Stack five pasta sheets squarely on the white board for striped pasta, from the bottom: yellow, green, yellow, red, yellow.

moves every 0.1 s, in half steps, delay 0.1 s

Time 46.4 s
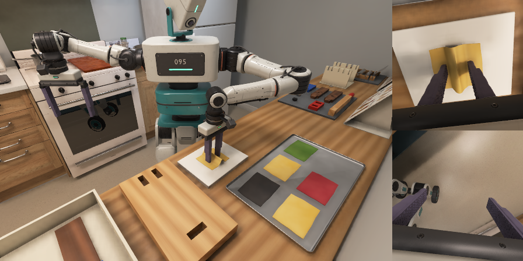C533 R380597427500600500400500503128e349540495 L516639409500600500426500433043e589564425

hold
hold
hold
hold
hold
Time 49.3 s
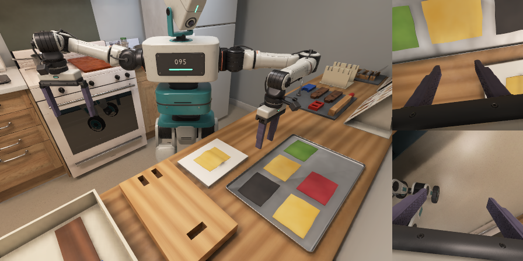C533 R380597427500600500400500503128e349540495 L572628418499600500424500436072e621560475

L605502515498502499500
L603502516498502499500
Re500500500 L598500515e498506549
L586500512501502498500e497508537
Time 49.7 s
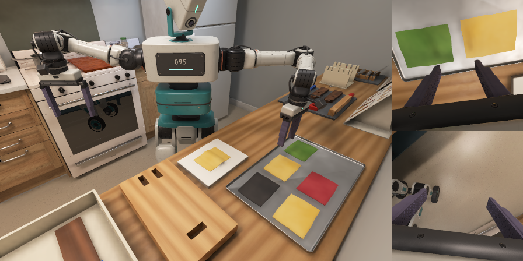C533 R380597427500600500400500503128e349540495 L596628422499600500422499437072e622559492

L571502509e498504525
L554502510
L539500507
L519500503
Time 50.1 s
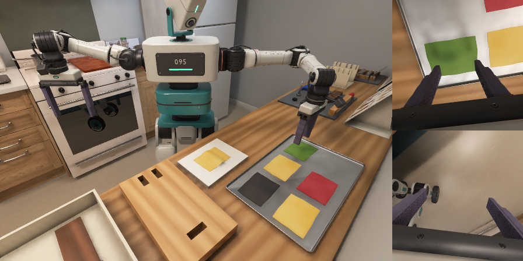C533 R380597427500600500400500503128e349540495 L612628424499600500422499438072e622560499

hold
hold
hold
hold
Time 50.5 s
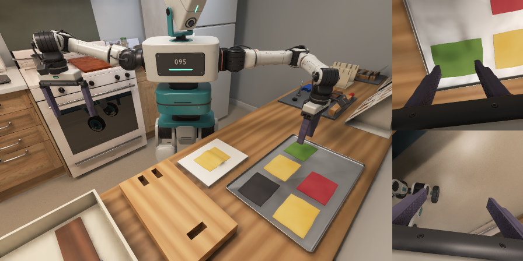C533 R380597427500600500400500503128e349540495 L615628425500600500422500438072e622560499

L500516500
L498530499
L498540499500498500500
L499544502
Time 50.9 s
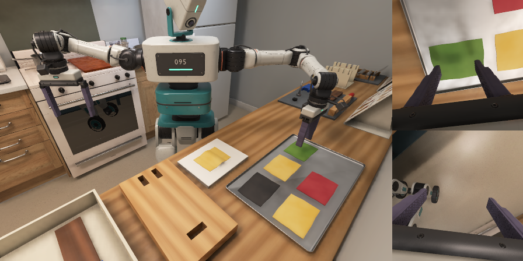C533 R380597427500600500400500503128e349540495 L614632424500600500422500438072e622560499

L499538502
L498532499
L500524500
L500516500500500500482
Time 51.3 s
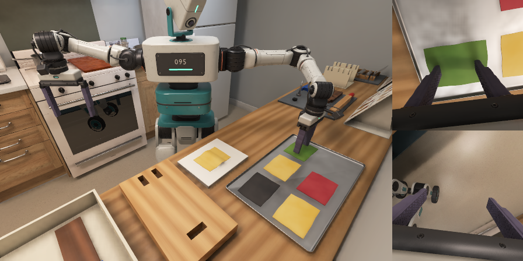C533 R380597427500600500400500503128e349540495 L614641425500600500422500437072e622560498

L500510500
L500506500
hold
L502506501500500500490
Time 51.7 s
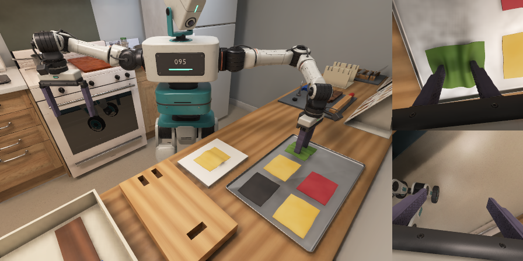C533 R380597427500600500400500503128e349540495 L614642424500600500422500437054e622560498

L502506501500500500490
L502506501500500500490
L502506501500500500490
L499506502500500500494
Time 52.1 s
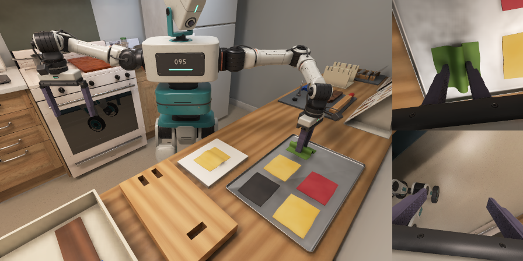C533 R380597427500600500400500503128e349540495 L614642424500600500422500437035e622560498

hold
hold
hold
L499506502502500501490
L499506502502500501490
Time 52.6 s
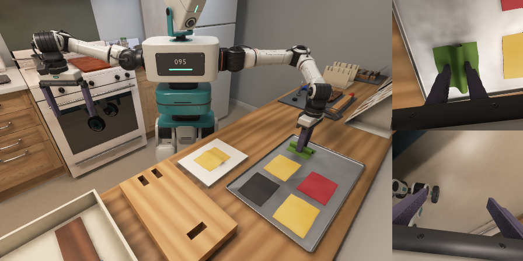C533 R380597427500600500400500503128e349540495 L614642424500600500422500437021e622560498

L501506503500500500490
L501506503500500500490
L501506503502500501496
hold
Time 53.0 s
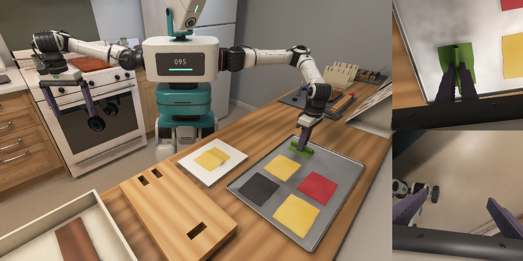C533 R380597427500600500400500503128e349540495 L614642424500600500422500437004e622560498

hold
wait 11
L502490501
L499470502
L488448499
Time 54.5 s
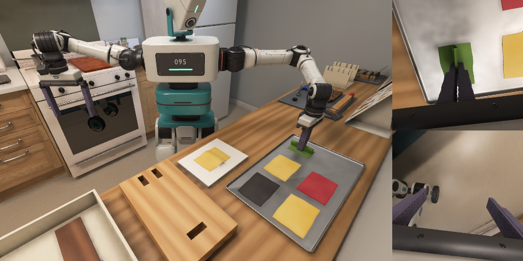C533 R380597427500600500400500503128e349540495 L614641425500600500422500437004e622560498

L473438497
L446446490500498500500
L421458485
L406474485500498500500
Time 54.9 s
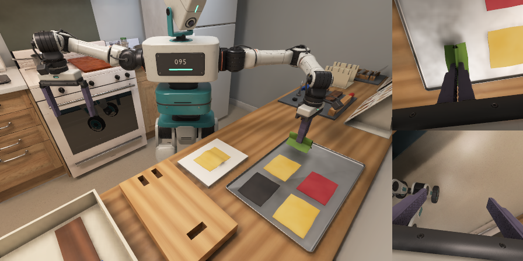C533 R380597427500600500400500503128e349540495 L608629424500600500423500437004e622560497

L399488485
L399496485502498501500
L399500485
L397502484
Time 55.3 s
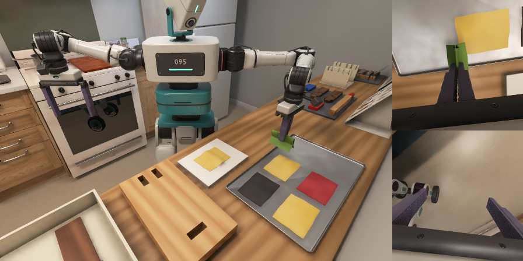C533 R380597427500600500400500503128e349540495 L586625420501600500424500435004e622560486

Re500500500 L399502482499498502500e486494416
L399502482
L399500482499498502500
L399502485
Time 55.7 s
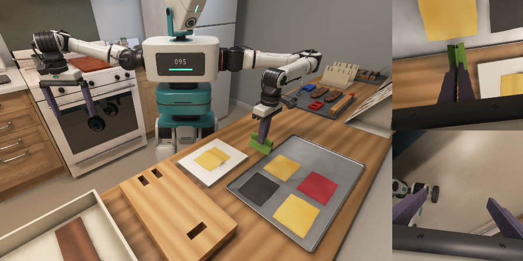C533 R380597427500600500400500503128e349540495 L563626416501600500424500435004e619559466

L399502485499498502500
L399502485
L403502483502498501500e437492412
L414500485502498501500
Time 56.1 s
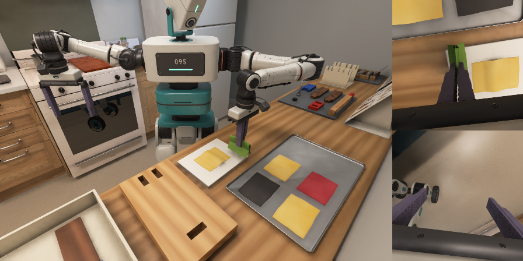C533 R380597427500600500400500503128e349540495 L540626413501600500425500434004e608559445

L423500489499498502500
L433500491
L446500490
L460500492
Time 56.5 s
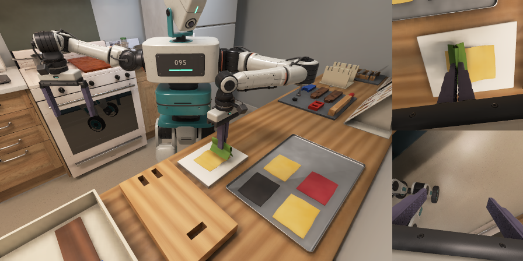C533 R380597427500600500400500503128e349540495 L523626410501600500426501433004e595557430

L470502494
L484500499
L496500499
hold
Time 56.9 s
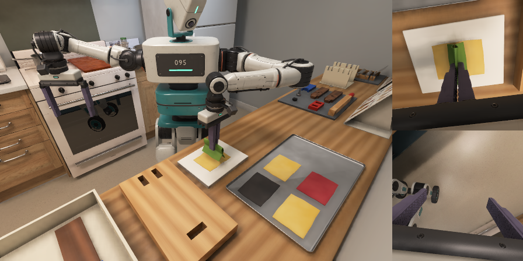C533 R380597427500600500400500503128e349540495 L516626409500600500426500433004e589558425

hold
hold
hold
hold
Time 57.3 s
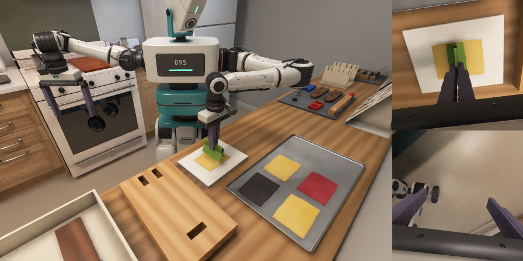C533 R380597427500600500400500503128e349540495 L516626409500600500426500433004e589558426

L500516500
L500532500
L500538500
L500536500
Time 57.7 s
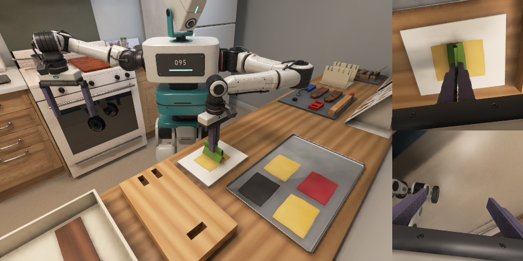C533 R380597427500600500400500503128e349540495 L516630409500600500426500433004e589559426

L500532500
L500526500
L500520500
L500514500
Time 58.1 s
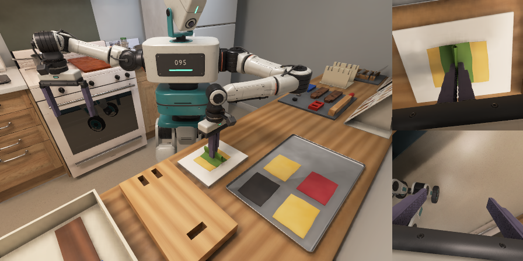C533 R380597427500600500400500503128e349540495 L516637409500600500426500433004e589563425

L500508500
L500506500500500500540
L500506500500500500540
L500508500500500500540
L500508500500500500540
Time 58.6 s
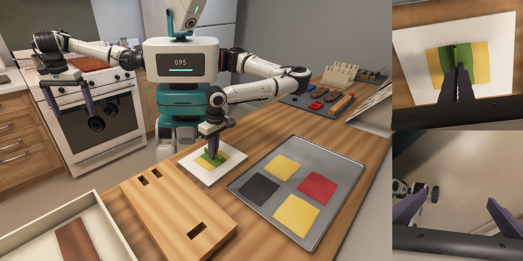C533 R380597427500600500400500503128e349540495 L516638409500600500426500433004e589564425

L500508500500500500540
L502508501503500499540
L504508505503500499533
hold
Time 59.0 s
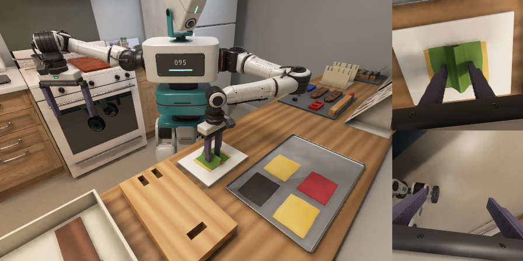C533 R380597427500600500400500503128e349540495 L515638409500600500426500433043e589564425

hold
hold
hold
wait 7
L503492502
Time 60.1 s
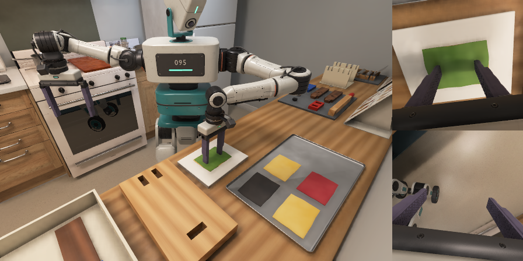C533 R380597427500600500400500503128e349540495 L516638409500600500426500433070e589564425

L506474499
L514458486
L527454470
L548462450
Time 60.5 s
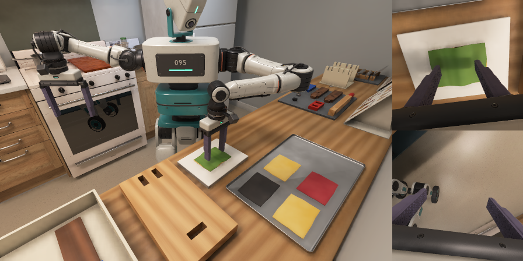C533 R380597427500600500400500503128e349540495 L518632407500600500426500433071e590561426

L563474434e526480522
L571488427
L571496423
L573500424
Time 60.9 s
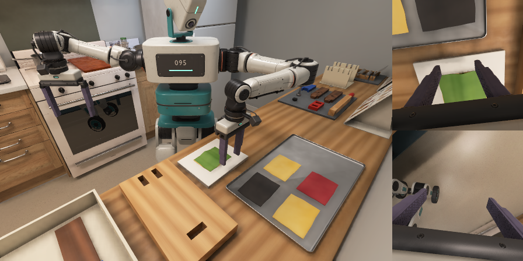C533 R380597427500600500400500503128e349540495 L532627392499600501426500433071e596558431

L573502424
L573502424498502499500
L571502423
L571502423
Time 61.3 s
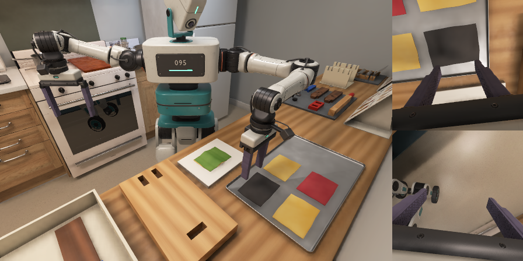C533 R380597427500600500400500503128e349540495 L549627375499600501425500433071e598559432

L571502423
L570502424
L567502429
L558502438
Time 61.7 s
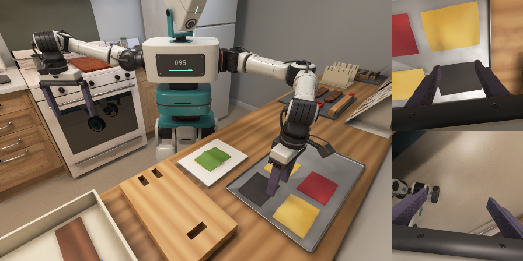C533 R380597427500600500400500503128e349540495 L565628358499600501425500433071e593560428

L547502447
L534502460
R500500500 L523500472
L511500483
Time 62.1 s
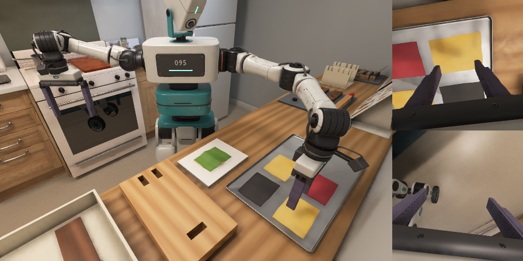C533 R380597427500600500400500503128e349540495 L575628348499600501425500433071e585560423

hold
hold
L500500500
L500502500
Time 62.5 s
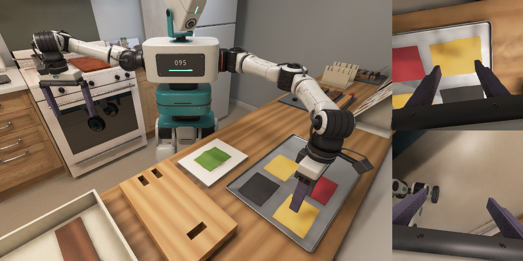C533 R380597427500600500400500503128e349540495 L575628347500600500425500434071e583560421

L501516498
L503530499500498500500
L503540499500496500500
L501542498
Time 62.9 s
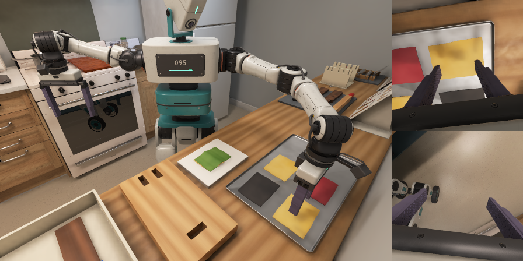C533 R380597427500600500400500503128e349540495 L576633347500600500426500433071e583562421

L501540498
L501532498
L500524500
L500516500500500500483
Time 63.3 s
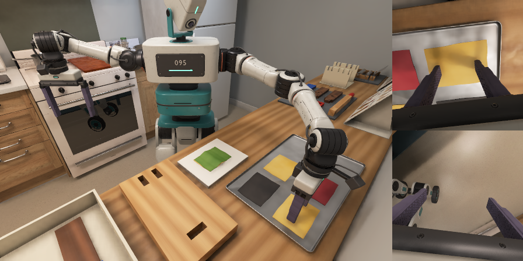C533 R380597427500600500400500503128e349540495 L576641347500600500427500432071e581566421

L500510500
L500506500
L500506500500500500490
L502506501500500500490
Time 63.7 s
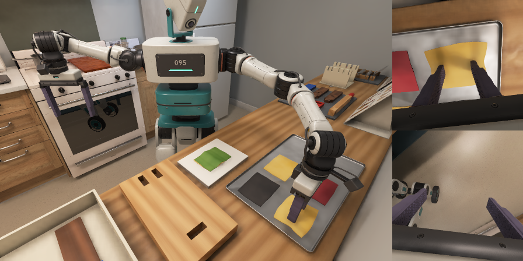C533 R380597427500600500400500503128e349540495 L576642346500600500426500432053e581567421

L502506501500498500490
L502506501500498500490
L500506500500500500490
L500506500500500500494
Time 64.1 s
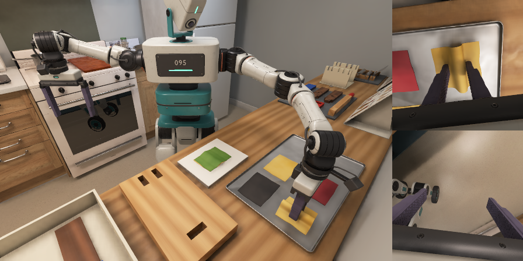C533 R380597427500600500400500503128e349540495 L576642346500600500427500432033e581567421

hold
hold
L500506500500500500490
L500506500500500500490
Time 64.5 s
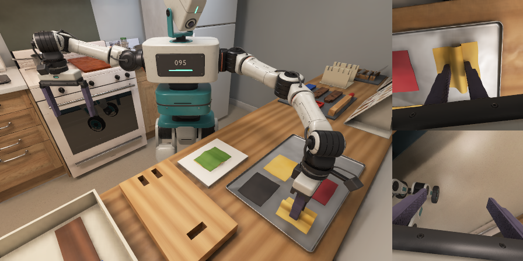C533 R380597427500600500400500503128e349540495 L576642346500600500427500432021e581567421

L500506500500500500490
L500506500502500501490
L502506501502500501496
hold
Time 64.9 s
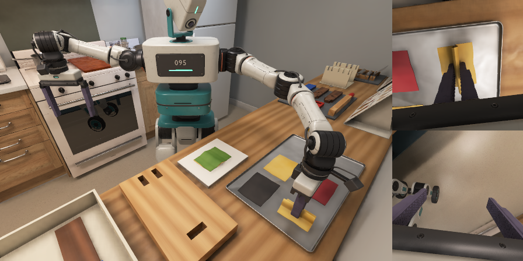C533 R380597427500600500400500503128e349540495 L576642346500600500427500432004e581567421

hold
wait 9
L502490501
L501470503
L492448509
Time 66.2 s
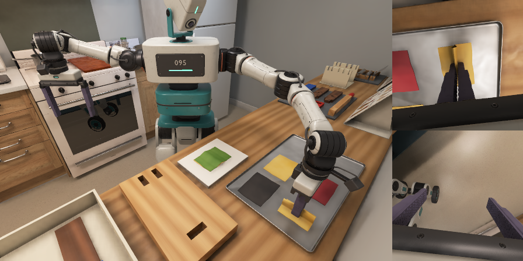C533 R380597427500600500400500503128e349540495 L576641346500600500427500432004e581566421

L481436518
L464442539e541468525
L448456556500502500500e546468531
L435472567e544482532
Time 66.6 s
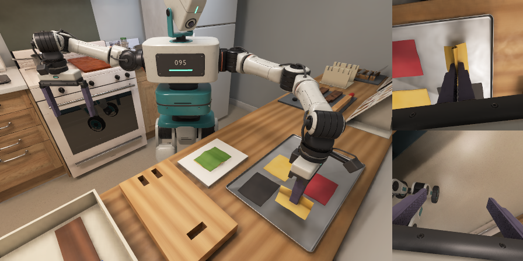C533 R380597427500600500400500503128e349540495 L570628353500600500427500432004e590558426

L431488574
L428496575
L428502575
L428502575
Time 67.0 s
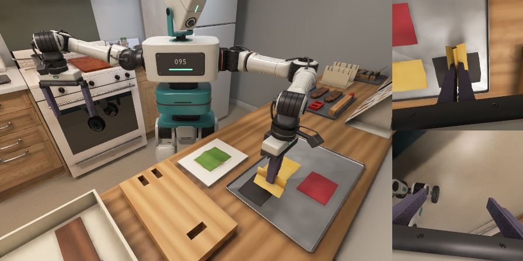C533 R380597427500600500400500503128e349540495 L557625367501600499426500432004e596558431

L428504575
L427504576
L427502576
L429502573
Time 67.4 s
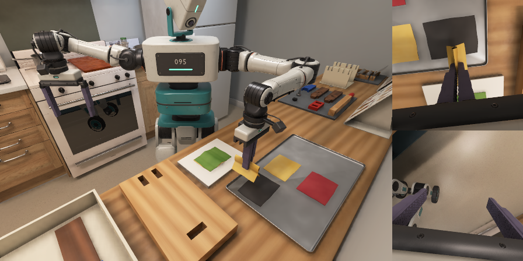C533 R380597427500600500400500503128e349540495 L541625383500600499426500432004e598558432

L433502571e481492485
L439502565e480490484
L446502555502502501500e482498483
L454500546
